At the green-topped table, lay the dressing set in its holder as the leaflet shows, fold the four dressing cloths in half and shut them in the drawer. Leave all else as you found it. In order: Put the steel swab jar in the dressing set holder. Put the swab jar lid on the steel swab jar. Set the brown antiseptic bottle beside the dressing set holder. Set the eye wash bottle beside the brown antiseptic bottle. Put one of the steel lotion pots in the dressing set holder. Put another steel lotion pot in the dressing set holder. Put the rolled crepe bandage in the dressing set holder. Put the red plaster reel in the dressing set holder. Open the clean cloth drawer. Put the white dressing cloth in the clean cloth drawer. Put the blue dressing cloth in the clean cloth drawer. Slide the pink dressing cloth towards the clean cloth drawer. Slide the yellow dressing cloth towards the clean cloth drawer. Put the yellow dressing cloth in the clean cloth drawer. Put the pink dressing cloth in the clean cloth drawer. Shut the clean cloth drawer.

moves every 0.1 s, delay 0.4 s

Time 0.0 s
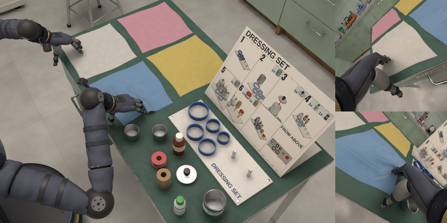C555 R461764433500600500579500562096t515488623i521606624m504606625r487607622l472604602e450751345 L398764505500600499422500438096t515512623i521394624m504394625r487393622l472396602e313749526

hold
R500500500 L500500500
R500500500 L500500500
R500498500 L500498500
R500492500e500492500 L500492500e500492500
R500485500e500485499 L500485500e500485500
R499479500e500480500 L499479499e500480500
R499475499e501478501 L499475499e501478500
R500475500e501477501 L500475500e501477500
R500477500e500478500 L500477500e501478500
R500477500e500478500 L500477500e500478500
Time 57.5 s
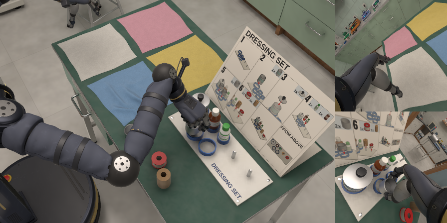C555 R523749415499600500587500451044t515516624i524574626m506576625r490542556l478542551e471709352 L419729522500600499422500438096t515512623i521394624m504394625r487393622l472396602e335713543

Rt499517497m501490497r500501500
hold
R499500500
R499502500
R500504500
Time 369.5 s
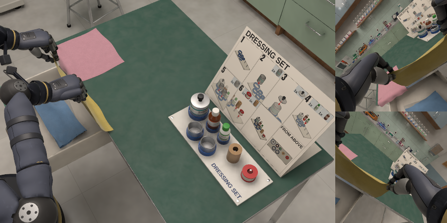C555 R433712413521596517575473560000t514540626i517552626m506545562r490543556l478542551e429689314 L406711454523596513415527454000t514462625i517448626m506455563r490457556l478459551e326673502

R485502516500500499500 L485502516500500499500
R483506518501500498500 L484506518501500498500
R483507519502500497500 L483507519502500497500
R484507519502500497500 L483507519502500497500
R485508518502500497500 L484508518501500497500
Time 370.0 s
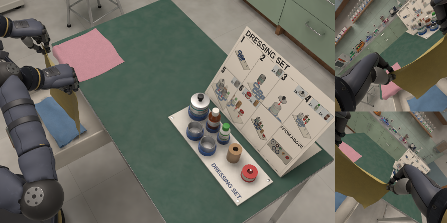C555 R427706416516598513577480561000t514540626i517552626m506545562r490543556l478542551e432684322 L400705457517598510414520453000t514462625i517448626m506455563r490457556l478459551e322667504

R486511517502500498500 L486511517501500497500
R487512517502500498500 L487512517502500497500e474506508
R488513516502500497500 L488513516502500497500
R489514515502500497500e498508521 L489514515501500497500
R489515515502500497500e499506518 L489515515501500498500
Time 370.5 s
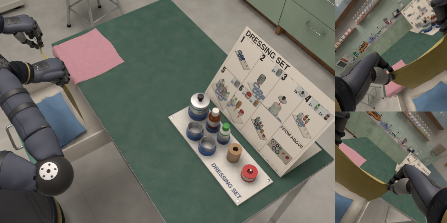C555 R419710427521597516575474560000t514540626i517552626m506545562r490543556l478542551e435688337 L392710467523597512415526454000t514462625i517448626m506455563r490457556l478459551e308672511

R489515515502500498500e497509519 L489515515502500497500
R490516513503500498500e496512516 L491516513502500497500
R493517511503500497500 L493517510502500497500
R495519507503500496500 L495519507502500496500
R497520505503500496500 L497520506502500496500
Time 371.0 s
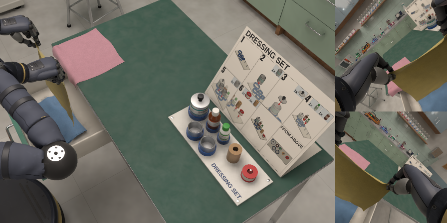C555 R413717435525595520574468559000t514540626i517552626m506545562r490543556l478542551e434692349 L386717476528595515417532455000t514462625i517448626m506455563r490457556l478459551e294676514

R498519504502500497500 L497519504502500496500
R498517503502500497500 L498517503501500497500
R498513502 L499513502501500498500
R499509501501500499500 L499508502501500498500
hold
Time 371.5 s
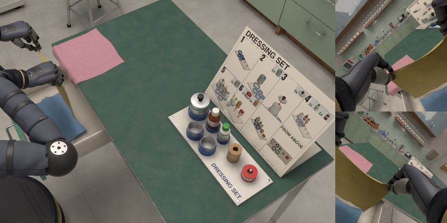C555 R410727440531592524572461557000t514540626i517552626m506545562r490543556l478542551e432699355 L383727481534592519419539456000t514462625i517448626m506455563r490457556l478459551e286684514

L500501500
hold
R500500500
hold
hold
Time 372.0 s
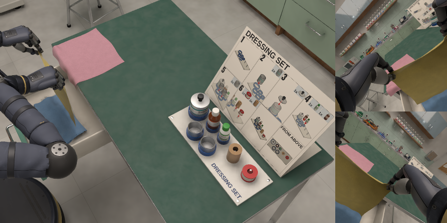C555 R409732441533591526571458556000t514540626i517552626m506545562r490543556l478542551e431703355 L382732482537591520420543457000t514462625i517448626m506455563r490457556l478459551e283688514

hold
hold
hold
hold
hold
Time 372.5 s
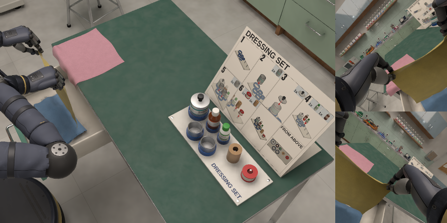C555 R409732441533591526571458556000t514540626i517552626m506545562r490543556l478542551e431703355 L382732482537591520420542457000t514462625i517448626m506455563r490457556l478459551e283688514

hold
hold
hold
hold
hold
hold
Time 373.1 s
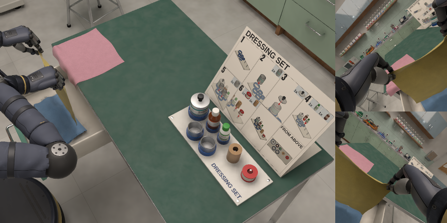C555 R409732441533591526571458556000t514540626i517552626m506545562r490543556l478542551e431703355 L382732482537591520420543457000t514462625i517448626m506455563r490457556l478459551e283688514

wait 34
R501500500 L501500500
R502501501 L502501500
R505502501 L504503501
R507504501 L507504501
R507505502 L508505502
R507506502 L507505502
R505507501e501499496 L504507501
R502508499e500500497 L502508500
R498509498e500504497 L498510498
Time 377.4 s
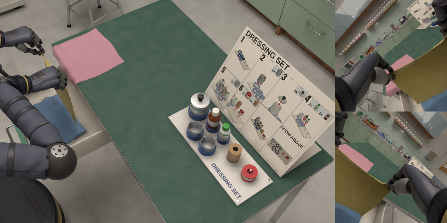C555 R411733442533591526571458556000t514540626i517552626m506545562r490543556l478542551e431703354 L384733482537591520420542457000t514462625i517448626m506455563r490457556l478459551e285689514

R495511497e498507499 L495511496
R492512495e498507499 L492512495500500501500
R490513494500500501500 L491513494
R489514493 L489513493499500501500
R489513493499500501500 L488513493e497504499
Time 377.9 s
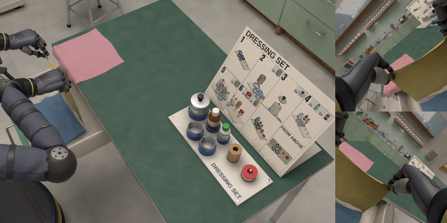C555 R413737442533591526571458556000t514540626i517552626m506545562r490543556l478542551e431704352 L386737483537591520420542457000t514462625i517448626m506455563r490457556l478459551e286691514

R489513493 L489513493
R488514492 L489513492499500501500
R488513492499500501500 L488514492
R488513493 L488513493500500501500
R488514493e497507501 L488513493500500501500
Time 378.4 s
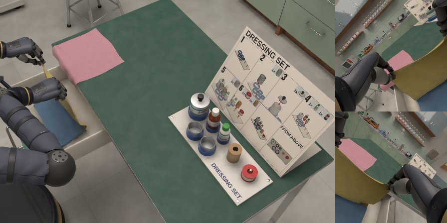C555 R408744439532591526572459557000t514540626i517552626m506545562r490543556l478542551e429709352 L381744479536591520420541456000t514462625i517448626m506455563r490457556l478459551e285694513

R489514493500500501500 L489514493499500501500
R489513493499500501500 L489514492499500501500
R489513492 L489513492500500501500
R488514492499500501500 L489513493500500501500
R488514493 L488514493499500501500
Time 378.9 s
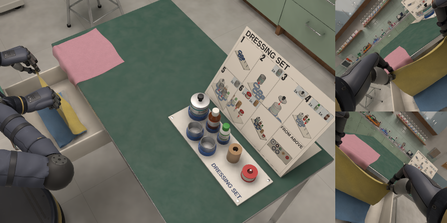C555 R401752434531592525572461557000t514540626i517552626m506545562r490543556l478542551e427714352 L374752475535592519419539456000t514462625i517448626m506455563r490457556l478459551e282699512

R489514493499500501500 L488514493499500501500e498505498
R489513493 L489513492
R489513493 L489513492500500501500
R488514492499500501500e495507500 L488514493
R488513492e495506501 L488513493499500501500
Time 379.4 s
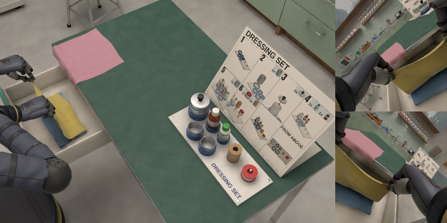C555 R395759430529593523573462558000t514540626i517552626m506545562r490543556l478542551e424720351 L368759471533593518419537456000t514462625i517448626m506455563r490457556l478459551e280703511

R489513493 L489513493499500501500
R490513493499500501500 L490513493
R491511494 L491511494500500501500
R493508496 L493508496
R495505498 L496505497
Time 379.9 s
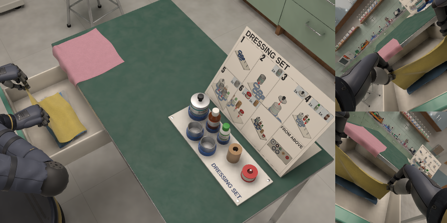C555 R389767426528593522573464558000t514540626i517552626m506545562r490543556l478542551e421724351 L362767467531593517418536455000t514462625i517448626m506455563r490457556l478459551e279707509

R498502499
hold
L500500500
hold
hold
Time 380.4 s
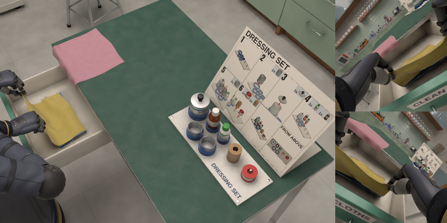C555 R385772423527594521573465558000t514540626i517552626m506545562r490543556l478542551e418728351 L358772464530594517418535455000t514462625i517448626m506455563r490457556l478459551e278710508

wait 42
R502501501499500501500 L502501501499500501500
R505502503499500502500 L504502503499500503500
R509503507498500504500 L507503505498500504500
R513504509496500505500 L509505506497500505500
R515505510495500506500e508489500 L511505508497500506500
R516505511496500506500e508489501 L512505508496500507500
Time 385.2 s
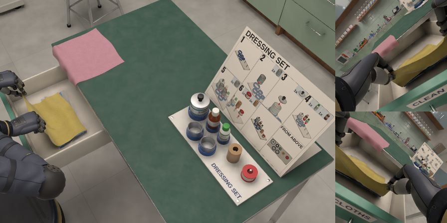C555 R385772424526594521574467559000t514540626i517552626m506545562r490543556l478542551e418728351 L358772464529594516417533455000t514462625i517448626m506455563r490457556l478459551e278710508

R516505511496500506500e507490500 L512506509496500507500
R515505510495500506500 L511506508497500507500
R515505510495500506500 L511506508497500507500e513491503
R515506511495500506500 L512507508496500507500
R514508510496500507500 L512508509496500507500
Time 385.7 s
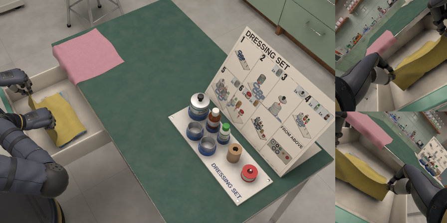C555 R392775429517598514576478561000t514540626i517552626m506545562r490543556l478542551e421723350 L363775468519598510414521453000t514462625i517448626m506455563r490457556l478459551e281708509

R513509510496500507500 L511510509496500507500
R512510509495500507500 L511511508496500507500
R512510509495500507500 L511512508496500508500
R512511509495500506500 L511511508496500508500
R511511509495500506500e502495508 L510511508497500508500
